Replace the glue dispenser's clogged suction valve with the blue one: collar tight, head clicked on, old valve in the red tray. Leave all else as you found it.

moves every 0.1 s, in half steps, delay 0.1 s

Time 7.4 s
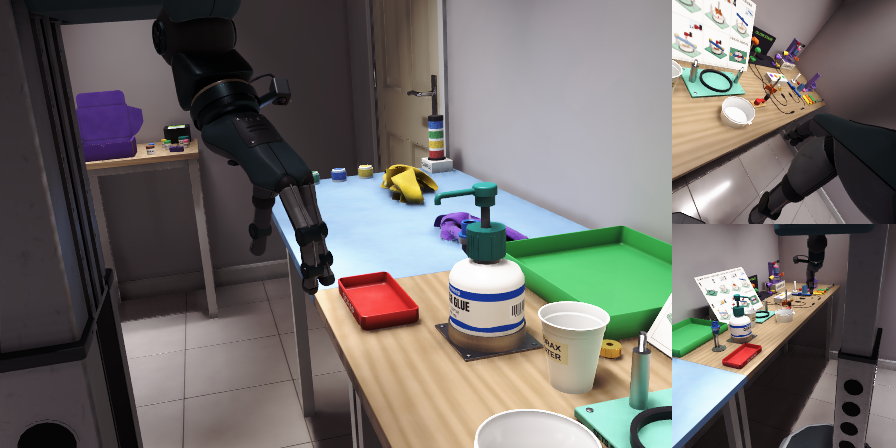C516 R485549389500600500555500417096t515488623i521606624m504606625e489419376

hold
B495500500
B483500500
B467500500
B453500500
B444500500
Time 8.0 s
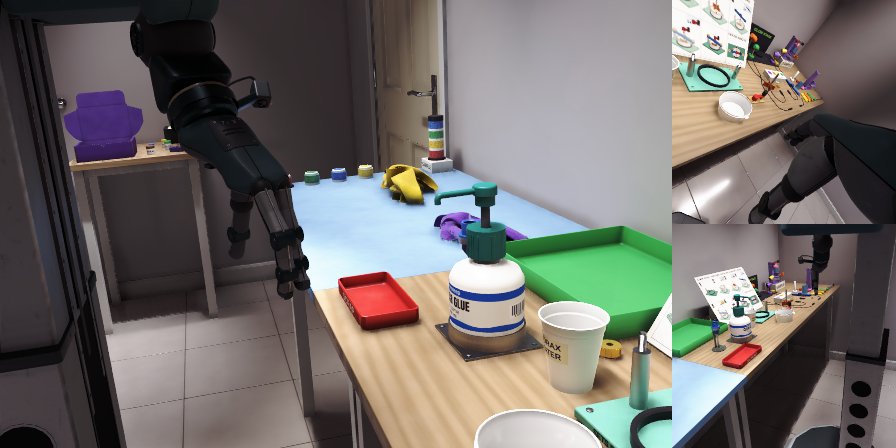C516 R477549387500600500555500417096t515488623i521606624m504606625e483419374

B441500500
B444500500
B454500500
B468500500
B485500500
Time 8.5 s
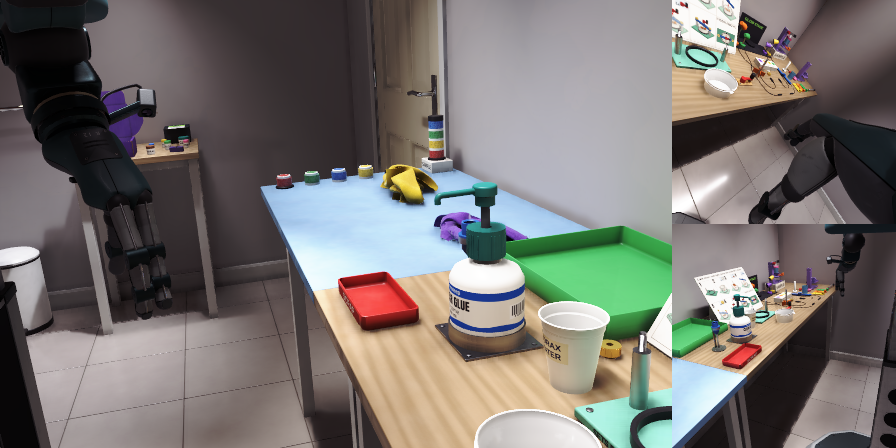C516 R449549381501600500555500417096t515488623i521606624m504606625e456419369

hold
hold
hold
hold
hold
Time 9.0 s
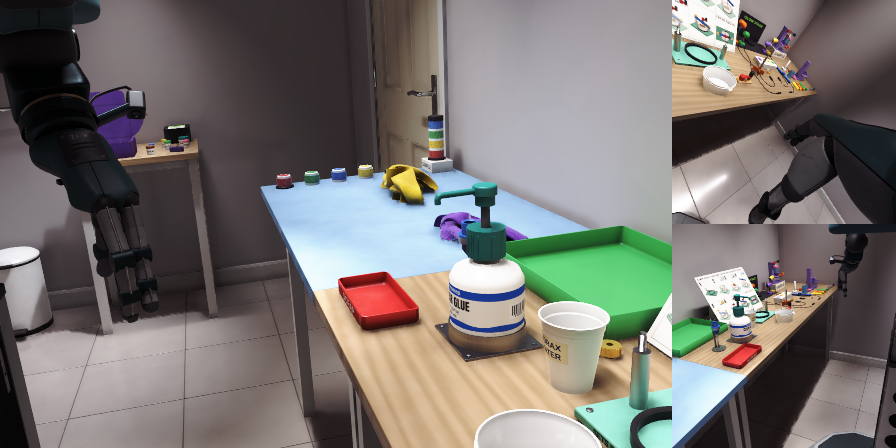C516 R448549381500600500555500417096t515488623i521606624m504606625e452419368

hold
hold
R500504500
R498514501e500514500
R500530500e500530500
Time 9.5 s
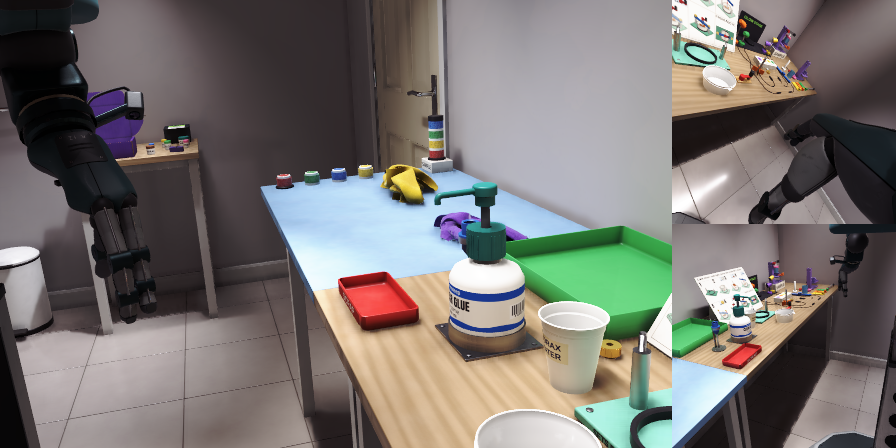C516 R448550381500600500555500417096t515488623i521606624m504606625e452419368

R500544500e500546500
R500554500e501556498
R500554500e501556498
R500544500e500546500
R500540500e500540500
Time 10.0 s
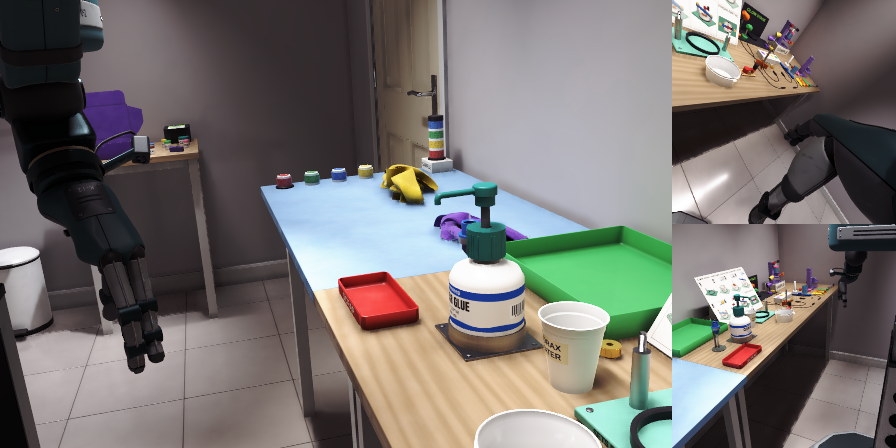C516 R448562381500600500555500417096t515488623i521606624m504606625e453431367

R500540500e500540500
R500540500e500540500
R500534500e499532502
R500520500e497518505
hold
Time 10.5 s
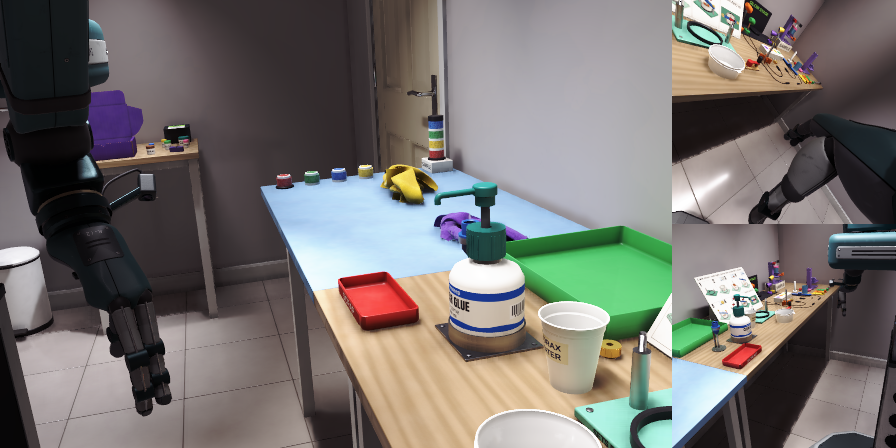C516 R448571381500600500555500417096t515488623i521606624m504606625e452441367

R500500500
hold
hold
R504500499t500501500i500499500m500499500
R528492496502494499500t500505501i500495501m500495500
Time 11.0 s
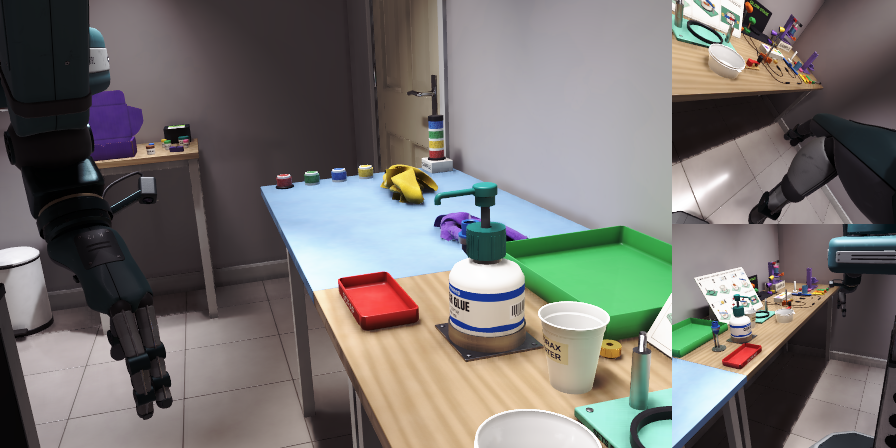C516 R448572381500600500555500417096t515488623i521606624m504606625e452441368

R558484492501486498500t500504501i500494501
R586478487501482496500t500508501i500493501m500495500
R600476487503482495500m500495500
R608472491503482495500t500504500m500495500
R608472500503482495500t500511501i500493501m500496500
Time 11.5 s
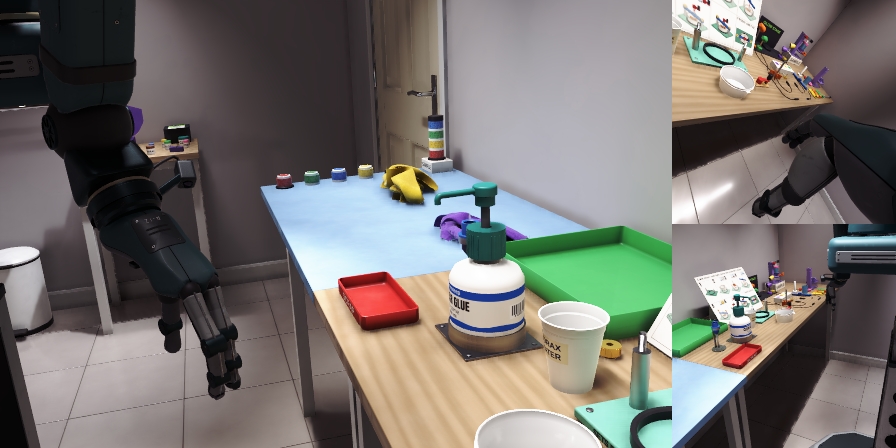C516 R466567378503600502565500424086t515497625i521597626m504599625e459431377

R608472510503482497500t500501500i500501500m500499500
R607474519503482497500t500498500i500501500m500499500
R606474525503482497500i500503499
R605474534503482495500
R601472543503482495500
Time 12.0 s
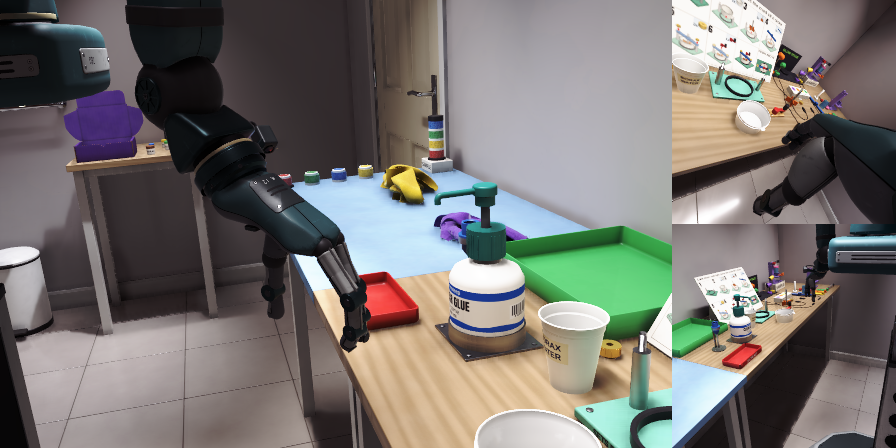C516 R493560381505600505577500436084t515498625i521596626m504596625e465421393

R596474548503484497500
R594474555505484496500
R592474562505484496500
R585474568503482497500
R580474573503482497500
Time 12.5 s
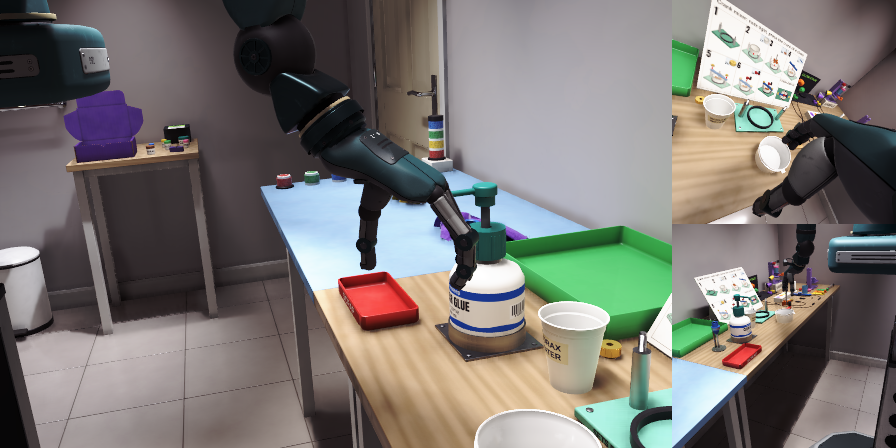C516 R517553395506599510585500448085t515497625i521597625m504596625e470416407

R574474581503484497500
R571474586506484498500
R564474590506484498500
R557474594503484497500
R548476599505484496500
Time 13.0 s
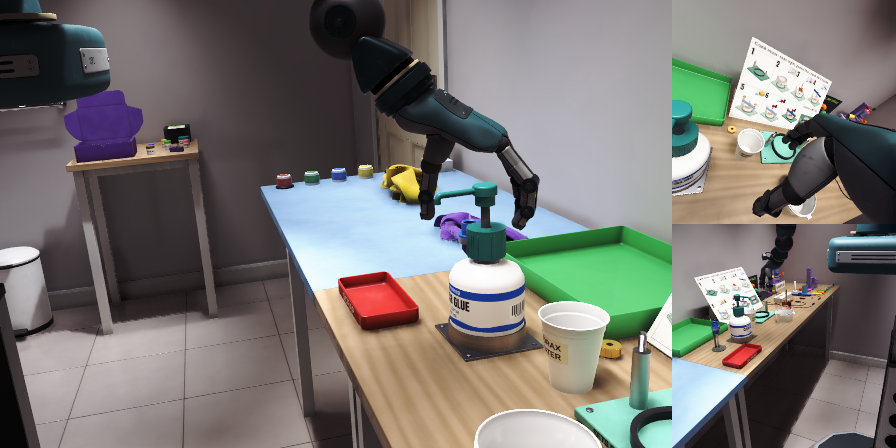C516 R535547415506599514592500461085t515497625i521597625m504596625e472413421

R541476603506484498500
R533476605504484499500
R528476602504484499500
R522478587504486499500
R516484566504490499500
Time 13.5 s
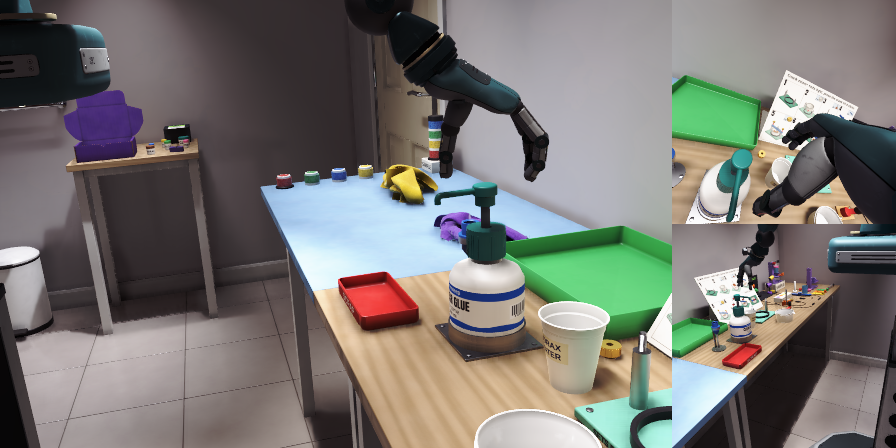C516 R544541440505598518597500475085t515497625i521597625m504596625e473412434

R509490541
R504496522
R503498510
R501500504500500500500
hold
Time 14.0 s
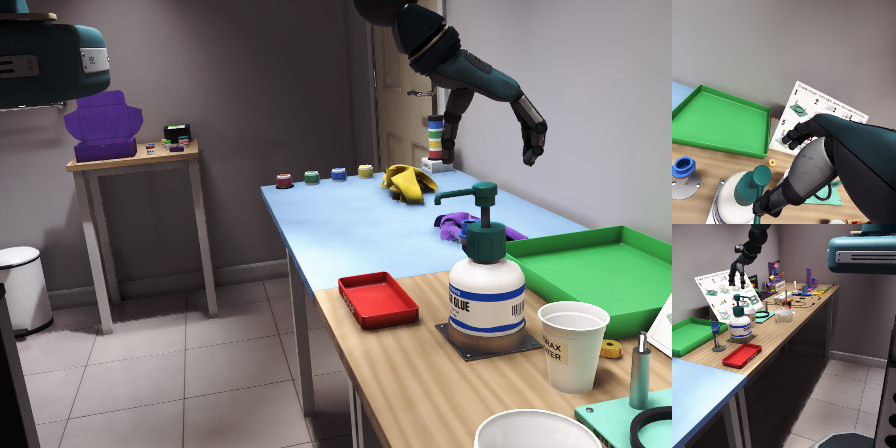C516 R546539448504598520598500478085t515497625i521597625m504596625e472411438

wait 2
R500516506500498500500t500504500i500495500m500495500
R501534512
R502542514500496500500t500504500i500495500m500495500
R503540512t500504500i500495500m500495500
R502532506t500504500i500494500m500495500
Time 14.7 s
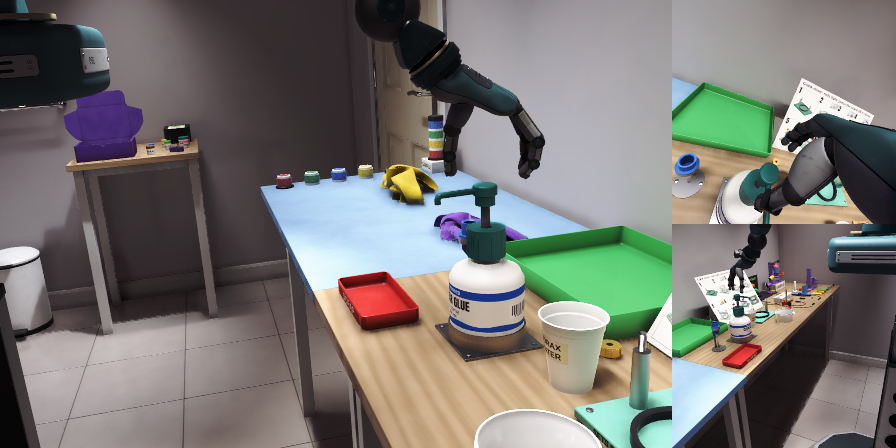C516 R546544450504598520598500480076t515501625i521592625m504592625e475415439

R500524500i500495500m500495500
R497516488500502500500t500504500i500495500m500495500
R494508479500504500500i500495500m500495500
R493504475500506500500t500504500i500495500m500495500
R495500481t500504500i500495500m500495500
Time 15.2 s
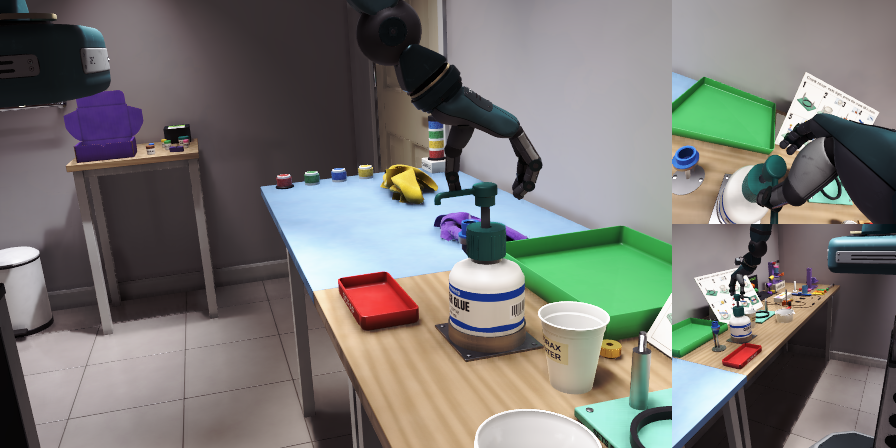C516 R546550449504598520598500479063t515506625i521584625m504584625e478419439

R499500496t500504500i500495500m500495500
R503500510500498500500t500504500i500495500m500495500
R505500517500496500500t500504500i500495500m500495500
R505500519500496500500t500504500i500495500m500495500
R502500516500496500500t500504500i500495500m500495500
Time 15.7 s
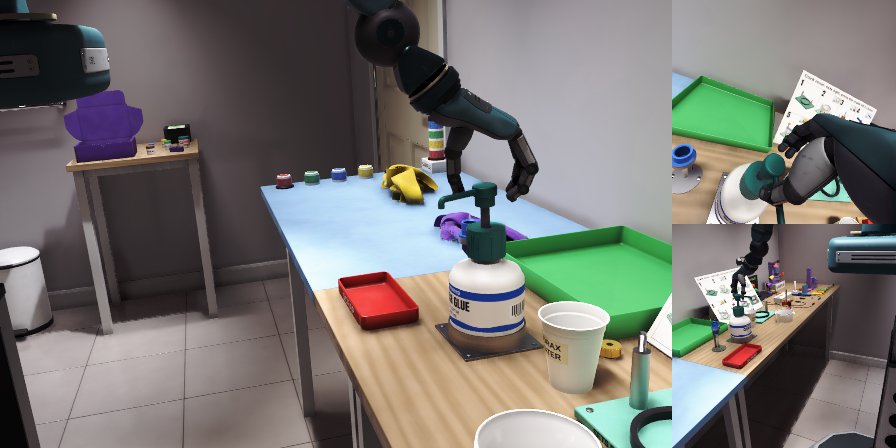C516 R546550448504598520598500478050t515511625i521576625m504576625e478419439

R501500510t500505500i500495500m500495500
Rt500505500i500495500m500495500
R501500502t500505500i500495500m500495500
Rt500505500i500495500m500495500
Rt500505500i500495500m500495500
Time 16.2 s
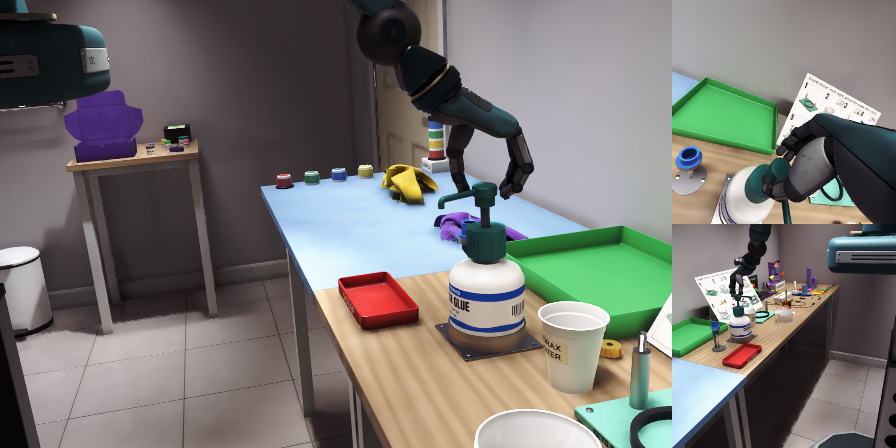C516 R546550450504598520598500480036t515518625i521569625m504569625e478419440

Rt500506500i500495500m500495500
Rt500506500i500495500m500495500
Rt500501500i500495500m499500500
Ri500495500m500500499
R500500500t500508498i500497499m500497498
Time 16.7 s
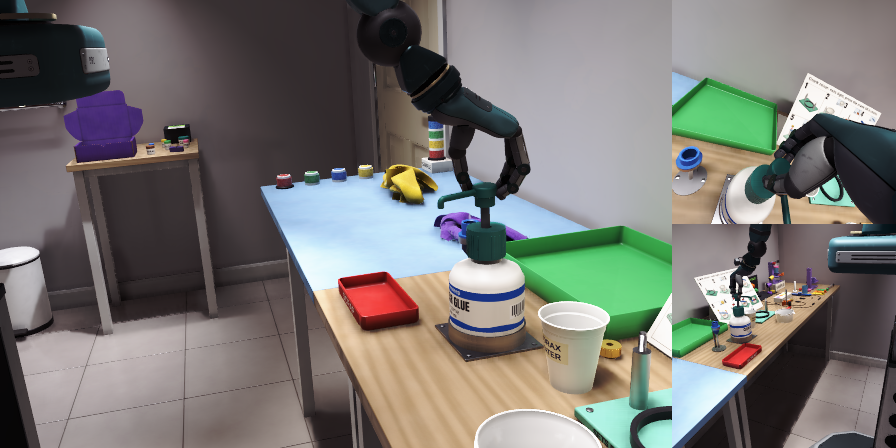C516 R546550451504598520598500480026t516523625i521562626m504564626e478419440

Rt501519496i500492497m500493498
Rt502525493i499489495m500491497
Ri499488495
R500496500t501522494m501490497
R500494500t501521494
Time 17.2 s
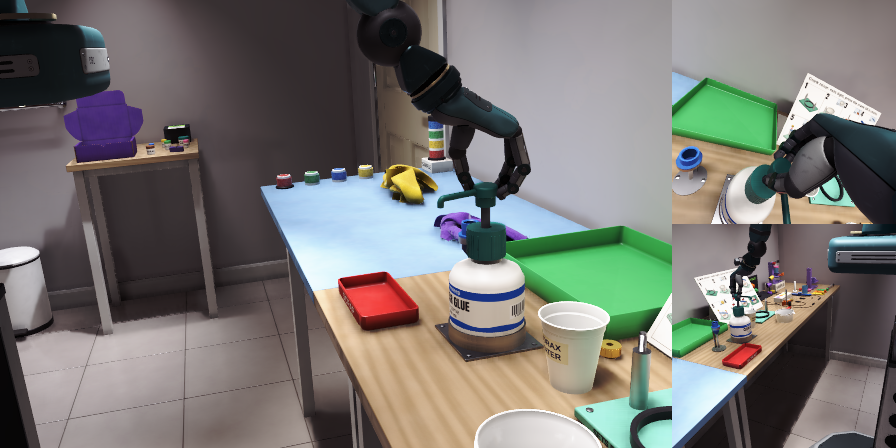C516 R546550451504598520598500480022t516526624i521560625m503564626e478419440

R500490500
R500484500t501523493i499488496m501490496
R500480500t501526492i499486495m501489496
R500476500t502528490i499484494m501487494
R500482500t501527490m500486493
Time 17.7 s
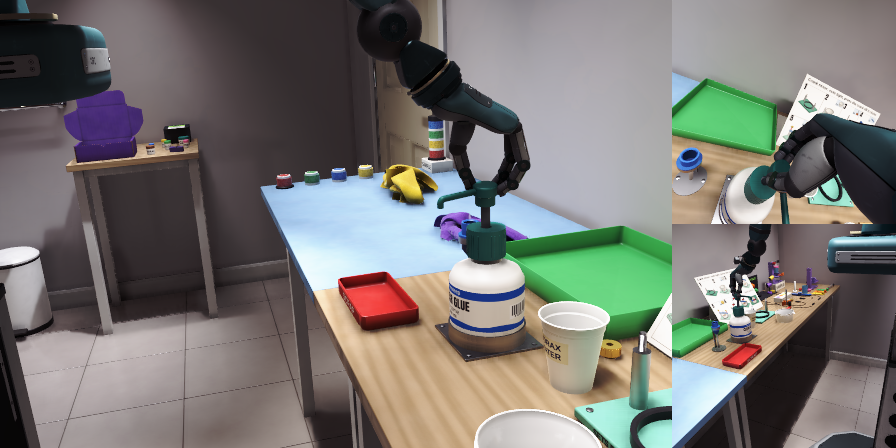C516 R546548451504598520598500480018t516528624i520557624m504564626e477418440

Rt500522491i500491496m500487495
Rt499516494i500493497
Rt501515494i500490496m500497501
Rt498495504i501503503m500502504
Rt498496504m500502504
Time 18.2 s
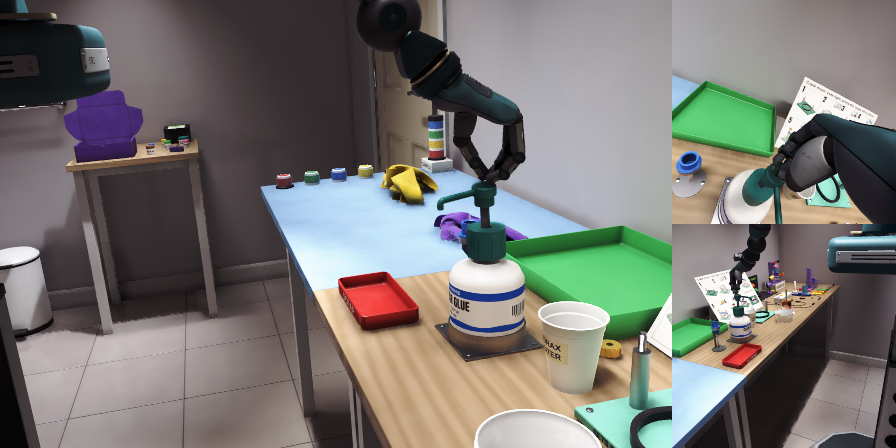C516 R546546450504598520598500480000t517542621i520552623m504551621e476416440

Rt498498503i501500502m500500503
Rt499503501i500497501
Rt500504499i500498499m500501500
R498500501t500498500i500504500m500507501
R498496501t500485500i501518501m500514501
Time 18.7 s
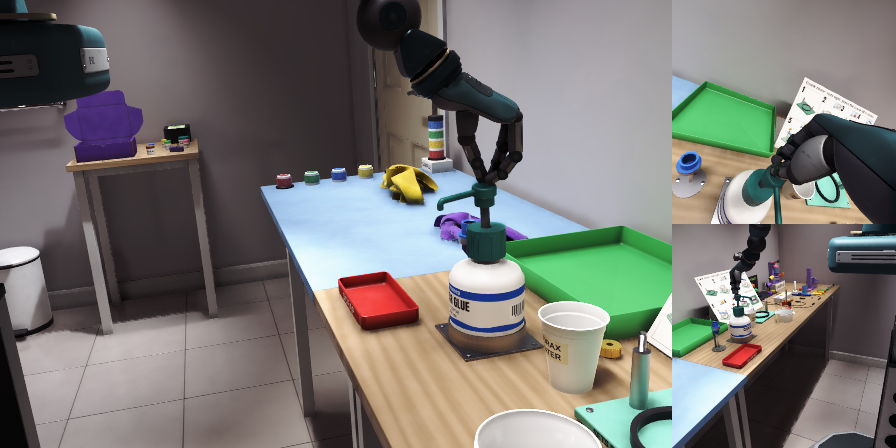C516 R546546450504598520598500480000t515540625i521552626m504550625e476416440

R500494500t500475500i501521500m500525501
R500494500t500476500i500522499m500519500
Ri499514499m500516500
R502502499m500508500
R502510499
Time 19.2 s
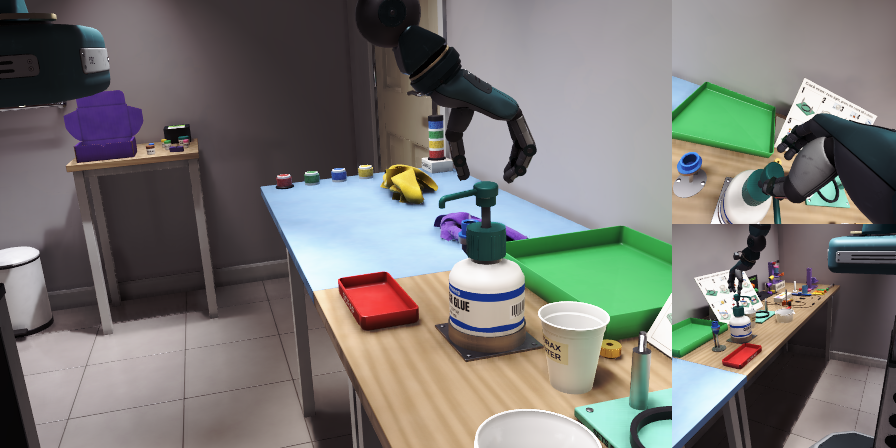C516 R546545450504598520598500480046t515516625i522577625m504576625e475415440

R502518499
R500520500
R499520498
R498514499
R500506500
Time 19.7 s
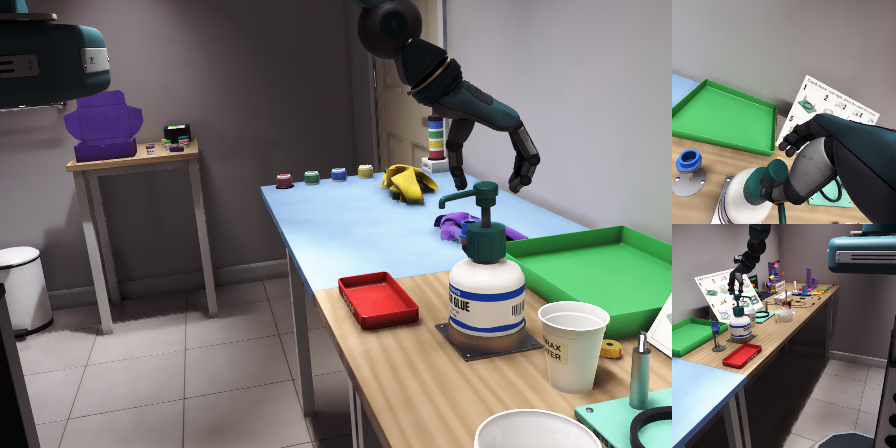C516 R546549450504598520598500480052t515513625i521580625m504580625e477418440

hold
R500500500
hold
Rt500502500i500499500m500499500
R500502500t500506500i500495500m500495500
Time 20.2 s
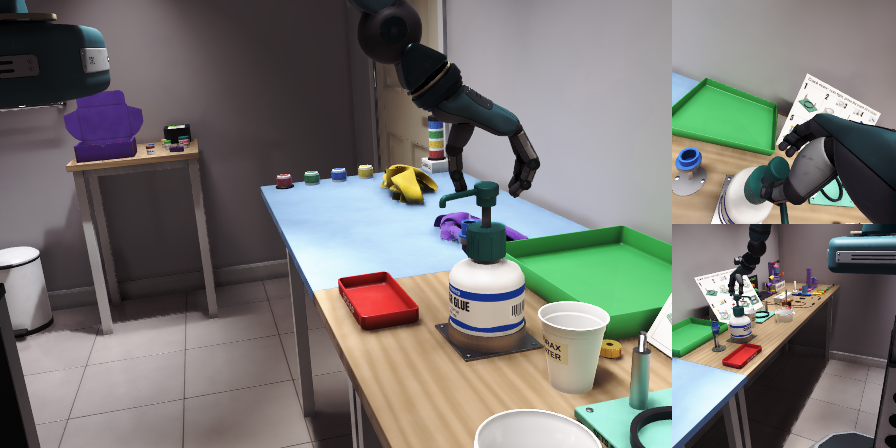C516 R546550450504598520598500480052t515513625i521580625m504580625e478419440

R500504500
R500504500t500505500i500495500m500495500
R500504500t500504500i500495500m500495500
Rt500504500i500495500m500495500
Rt500504500i500495500m500495500
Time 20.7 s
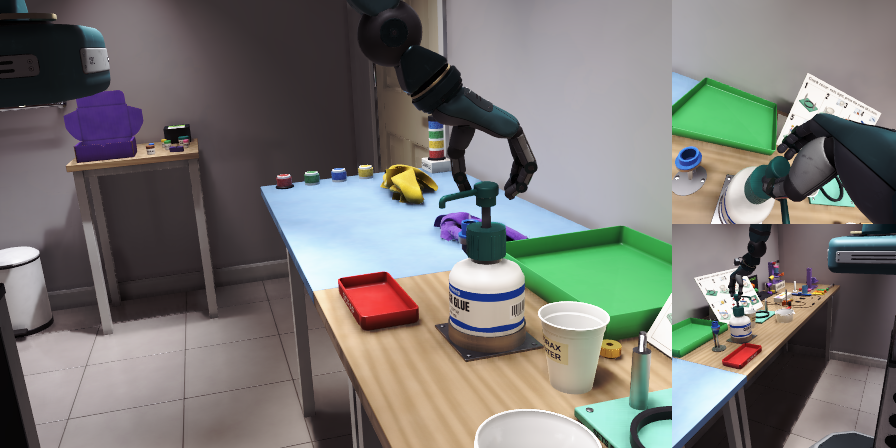C516 R546550450504598520598500480040t515519625i521574626m504574625e478420440

Rt500505500i500494500m500495500
Rt500505500i500494500m500495500
Rt500505500i500494500m500495500
Rt500501500i500494500m500498500
Rt500508498i500495499m500498499
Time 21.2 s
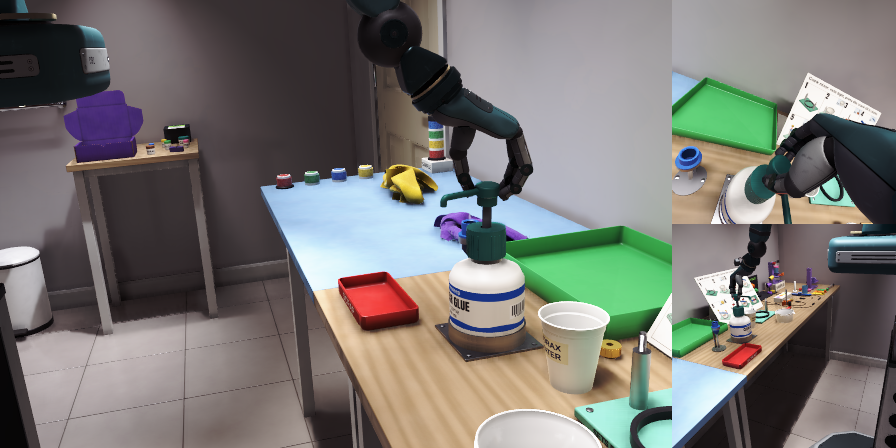C516 R546550450504598520598500480027t515524625i521566626m504567626e478420440

Rt502522493i499488495m500494497
Rt503534487i499481492m500490496
Rt504535486i499479491m500488495
Ri499478491
Rm501487495
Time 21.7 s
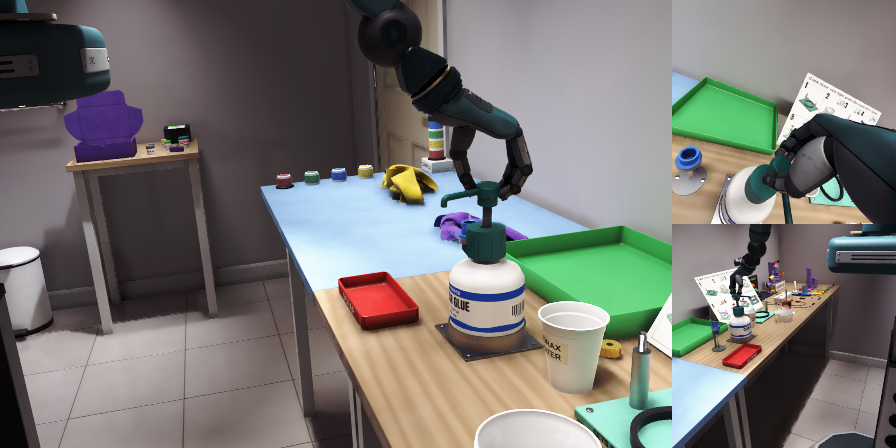C516 R546550450504598520598500480023t515527624i521564625m504566625e478420440

hold
hold
R500498500
R500494500
R500490500
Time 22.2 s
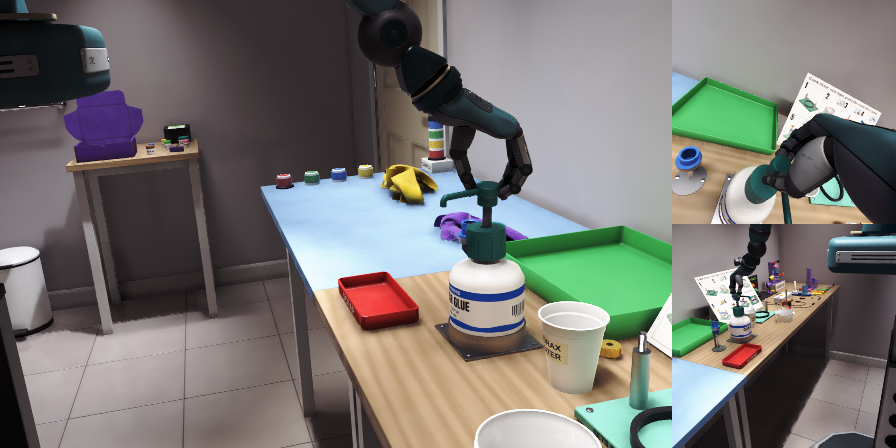C516 R546550450504598520598500480023t516527624i520564625m504566625e478420440

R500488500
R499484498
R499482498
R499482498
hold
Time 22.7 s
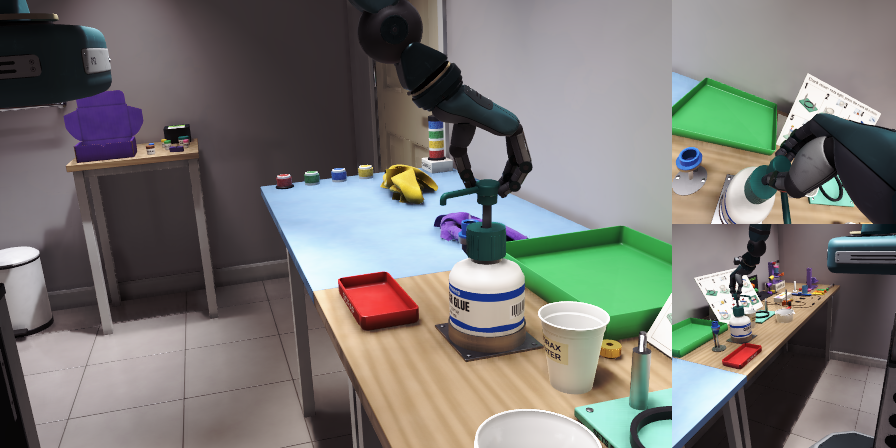C516 R546549451503598520598501480023t515527624i520564625m504566625e478419440

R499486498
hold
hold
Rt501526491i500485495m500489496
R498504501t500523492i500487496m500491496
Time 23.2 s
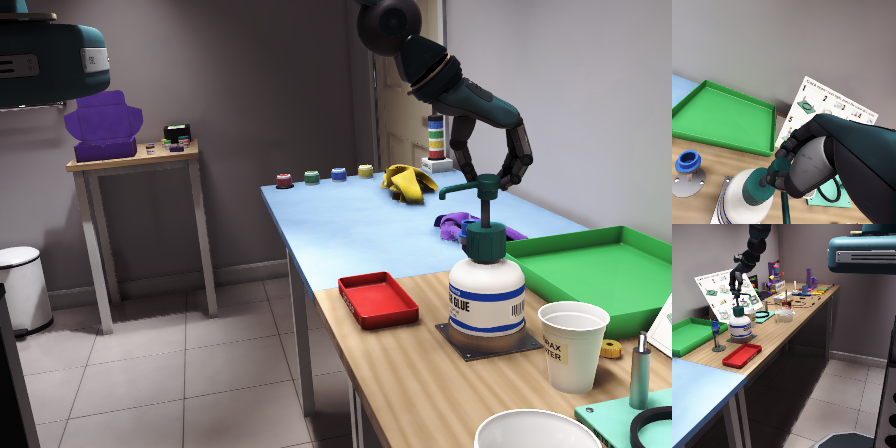C516 R546547450504598520598500480021t516528624i520562624m504566625e477417440

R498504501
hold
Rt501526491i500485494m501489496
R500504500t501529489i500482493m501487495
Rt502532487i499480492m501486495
